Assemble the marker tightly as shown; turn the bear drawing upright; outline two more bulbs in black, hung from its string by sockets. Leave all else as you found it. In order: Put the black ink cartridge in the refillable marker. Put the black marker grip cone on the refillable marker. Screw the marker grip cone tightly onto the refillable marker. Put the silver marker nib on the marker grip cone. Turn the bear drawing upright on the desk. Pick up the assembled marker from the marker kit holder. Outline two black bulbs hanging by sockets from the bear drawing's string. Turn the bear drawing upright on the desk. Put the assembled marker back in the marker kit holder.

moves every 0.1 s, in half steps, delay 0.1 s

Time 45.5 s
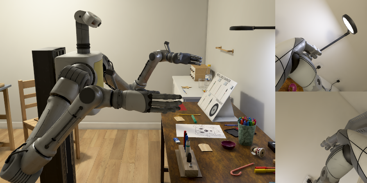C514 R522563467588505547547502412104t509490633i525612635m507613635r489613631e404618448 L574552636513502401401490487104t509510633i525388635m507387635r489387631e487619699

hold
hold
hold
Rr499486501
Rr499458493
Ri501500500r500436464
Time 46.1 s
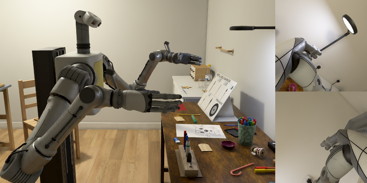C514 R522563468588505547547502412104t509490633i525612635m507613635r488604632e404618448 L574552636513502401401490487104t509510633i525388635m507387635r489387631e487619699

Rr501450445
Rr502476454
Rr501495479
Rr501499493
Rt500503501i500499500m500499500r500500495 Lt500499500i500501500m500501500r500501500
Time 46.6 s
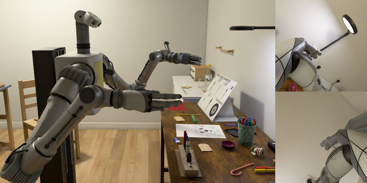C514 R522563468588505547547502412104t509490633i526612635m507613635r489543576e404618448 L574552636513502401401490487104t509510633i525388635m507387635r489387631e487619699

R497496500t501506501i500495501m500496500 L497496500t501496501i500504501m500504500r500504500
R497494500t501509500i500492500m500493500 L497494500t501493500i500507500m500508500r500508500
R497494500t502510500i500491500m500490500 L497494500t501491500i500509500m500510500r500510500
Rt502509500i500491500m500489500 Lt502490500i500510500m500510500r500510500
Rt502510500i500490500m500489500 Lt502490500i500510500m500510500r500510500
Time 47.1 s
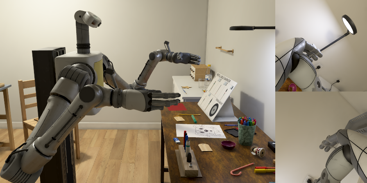C514 R522562468588505547547502412085t510501634i526602635m506603635r489543571e404618448 L574552636513502401401490487087t510501634i525397635m506397635r489397631e488618699

Rt502510500i500489500m500489500 Lt502490500i500510500m500511500r500510500
Rt502511500i500489500m500490500 Lt502489500i500510500m500511500r500511500
Rt502510500i500490500m500489500 Lt502489500i500510500m500511500r500511500
Rt502510500i500490500m500489500 Lt502489500i500511500m500511500r500511500
R496496502t501509500i500489500m500489500 L496496502t502490500i500511500m500511500r500511500
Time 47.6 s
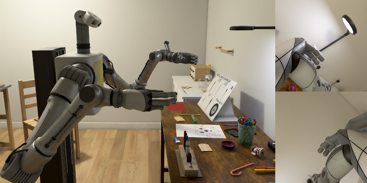C514 R522562468588505547547502412053t513517634i526585636m506586635r489543571e404618448 L574552636513502401401490487054t513484634i525414636m506414635r489414631e488618700

Rt501507500i500495500m500495500 Lt501491500i500507500m500505500r500505500
Rt500502500i500496500m500495500 Lt500498500i500505500m500505500r500505500
Rt500502500i500498500 Lt500498500i500504500m500504500r500504500
Rt500503499i500496499m500497499 Lt500501500i500501500m500501500
Rt500499500i500499500m500499500 Lt501491499i500506499m500502499
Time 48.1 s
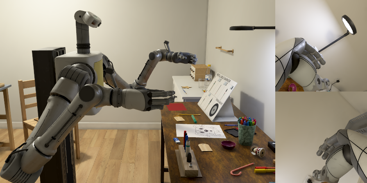C514 R522562468588505547547502412036t514524634i526576636m506576635r489543571e404618448 L574551636513502401401490487035t514476634i525425636m506425635r489424631e488618700

Rt499500500i500499500 Lt500499500i500501500m500501500
R500500503t500506499i499497499m500497499r500501498 Lt500498500i500502500
R505500506503496500500t500501500i500501500m501500500r500501500 Lt500502501i500497501
R512502514504494501500 Li500498500
R520504523506490499500m500502501r500500501e531510496 Li500499500
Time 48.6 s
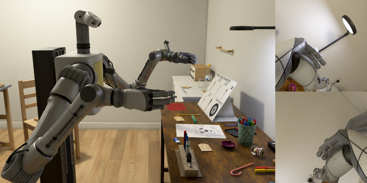C514 R523562469587504548548503412031t515528633i525574635m507574635r489544571e405618448 L574551636513502401401490487031t515473634i525426636m506426635r489425631e488618700

R528506532506488499500e544516498
R535506540508484499500e552518497
R541506552510480500500e561514496
R545506562512478501500e569514495
R551504572512474501500e581512496
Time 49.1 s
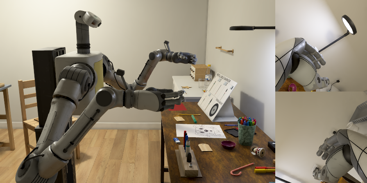C514 R532564479580500560560509420034t514526634i526576635m507576635r489544571e416622447 L574551636513502401401490487032t515473634i525425636m506426635r489425631e488618700

R552504583510470503500e589512495
R554504597509468502500
R553502611508466503500
R551498624505462504500
R545498632504460505500
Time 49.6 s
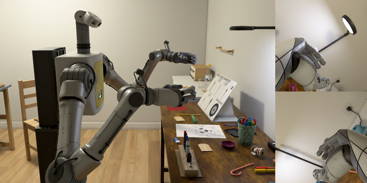C514 R546565504561495579578517440034t514526634i526576635m507576635r489544571e439624447 L574551636513502401401490487032t515473634i525425636m506426635r489425631e488618700

R538498645500458507500e625478508
R529502653495458506500e627466512
R520504659490456507500e629456513
R510510661487456507500e628448520
R498516660481458508500e629436523
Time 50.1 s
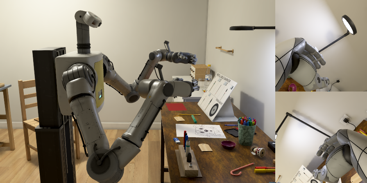C514 R553566543528500596594520472034t514526634i526576635m507576635r489544571e471619450 L574551636513502401401490487032t515473634i525425636m506426635r489425631e488618700

R488526657477460507500e623424526
R480536648471462508500e620412531
R474546633467464507500e610404531
R471556617461466505500e603394536
R473566598458470503500e593384536
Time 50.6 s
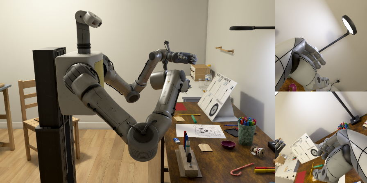C514 R548576582495523597597524500034t514526634i526576635m507576635r489544571e501600457 L574551636513502401401490487032t515473634i525425636m506426635r489425631e487618700

R477576576456476502500e581382539
R485582552453482499500e571374542
R494584528450486497500e560374543
R502580507448488495500e550368543
R508574493450490492500e539370548 Le504500498
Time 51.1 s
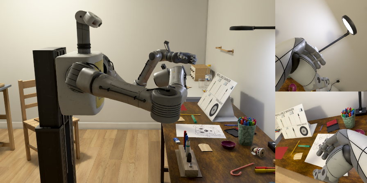C514 R544599596479558578596525507034t514526634i526576635m507576635r489544571e521571468 L574551636513502401401490487032t515473634i525425636m506426635r489425631e487618700

R512566481454490488500e530374550
R508554476458486483500e521380554
R506546469462484481500e513384555
R501538466465482480500e506388558
R500532460466482482500e499394560
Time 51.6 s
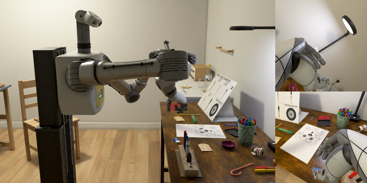C514 R547615590481585550598516511034t514526634i526576635m507576635r489544571e528540480 L574551636513502401401490487032t515473634i525425636m506426635r489425631e487618700

R505524454468482483500e492396560
R509516446469482484500e485402556
R512508441472484484500e480410553
R516502439474488485500e478420549
R516496439474490488500e476428547
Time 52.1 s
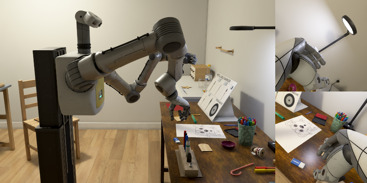C514 R550621576489596524597506523034t514526634i526576635m507576635r489544571e525515493 L574551636513502401401490487032t515473634i525425636m506426635r489425631e488618700

R517492442476492489500e477436543
R517488445479494489500e476442537
R516486449482496491500e477452533
R512486454485496493500e480460530
R511486463489498494500e483468525
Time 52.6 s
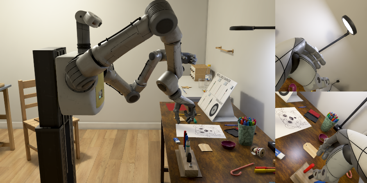C514 R555619561497600506596501528034t514526634i526576635m507576635r489544571e519499501 L574551636513502401401490487032t515473634i525425636m506426635r489425631e487618700

R506488472491498496500e487476520
R503492482492498497500e492486517
R500494490e497494510
Re501498506
hold
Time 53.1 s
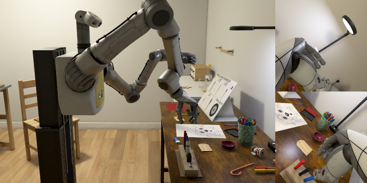C514 R557617556500600500595500530034t514526634i526576635m507576635r489544571e515494505 L574551636513502401401490487032t515473634i525425636m506426635r489425631e488618700

R498500499
hold
R498508499t500502500i500497500m500497500
R498528499501502498500t501504500i500495500m500495500
R498542499i500495500m500495500
R500548497t501504501i500495500m500495500
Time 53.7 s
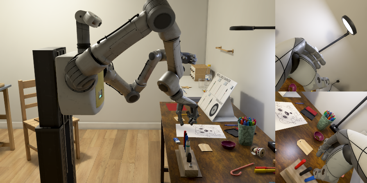C514 R557620556500600500596500529028t515528634i526572635m507572636r489544571e517496504 L574551636513502401401490487032t515473634i525425636m506426635r489425631e487618700

R501542498i500495500m500495500e527542501
R498536499t501504500i500495500m500495500e522536504
R496530499t501505500i500495500m500495500
R497528498t501506500i500495500m500495500
R498522499i500495500m500494500
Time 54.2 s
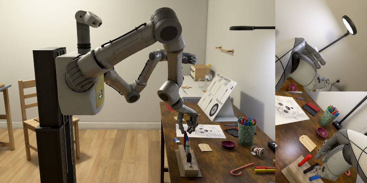C514 R557631556500600500596500529014t516534634i526565636m507564636r489544571e523506503 L574551636513502401401490487032t515473634i525425636m506426635r489425631e487618700

R498510499t501505500i500494500m500494500
Rt501505500i500494500m500494500
Rt501505500i500494500m500495500
Rt500505498i499498498m500498498
Rt501511496i498496497m500497497r500500497
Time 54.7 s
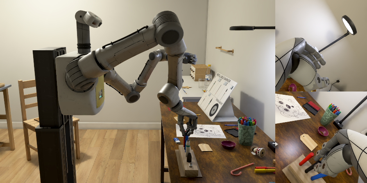C514 R557633556500600500596500529003t516538635i527558637m507557636r489544571e525509503 L574551636513502401401490487032t515473634i525425636m506426635r489425631e487618700

Rt502516494i498494497m500495496
Rt501514495r500500497
Rt501513496i498491497m499494497r500500497
Rt501512496r500500497
Rt501512496r500500497
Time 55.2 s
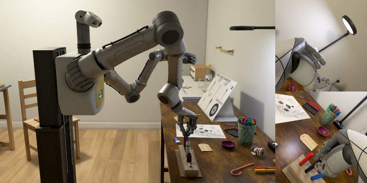C514 R557633556500600500596500529001t517541634i526559636m506557634r489544567e525509503 L574551636513502401401490487032t515473634i525425636m506426635r489425631e487618700

Rt501512496r500501497
Rt501512496r500501497
Rt500512496m500496499r500501497
Rt500512496r500501497
R498500496t500512496m500497499
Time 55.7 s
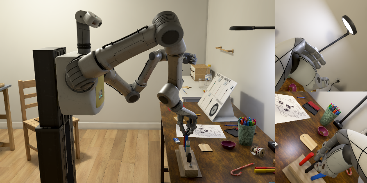C514 R557633556500600500596500529000t517541634i526559636m506556634r489545562e525509503 L574551636513502401401490487032t515473634i525425636m506426635r489425631e487618700

Rt500512495r500501499
Rt500512495
Rt500512495
Rt500512496i498491496
R498496499t500512496 L498498496501500498500
R498484499t500512496 L505508481511500496500
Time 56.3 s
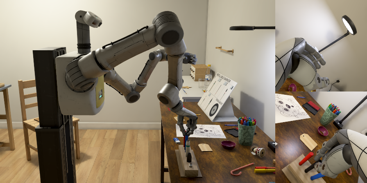C514 R557633556500600500596500529000t517541633i526559636m506555634r489546561e525509503 L574551636513502401401490487032t515473634i525425636m506426635r489425631e487618700

R498470499500498500500t500512496i497491497 L512520464524500491500
R496462499t500512496 L519532446537500485500
R497460498t499512496 L523540434546500482500
R498462499t499512496 L523542430551502479500
R498458499t499512496m501498499 L523542430551502476500
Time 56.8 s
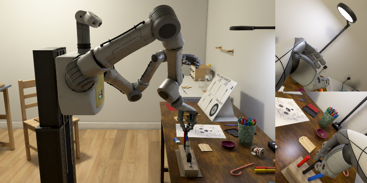C514 R557626556500600500595500530000t517542633i526560636m506555634r489546561e522503503 L578559627514524404401503486031t515473634i525426636m506426635r489425631e492615699

R498446499t499511496i497489496e468448518 L521542430551502476500
R497432498t499511496e457440510 L517540432551504476500
R496422499t499511496i498490496m500499499e456448489 L513536434549504475500
R497422498t499511496e459460468 L510538434549504475500
R499434494t499511497e468476463 L505538434549504475500
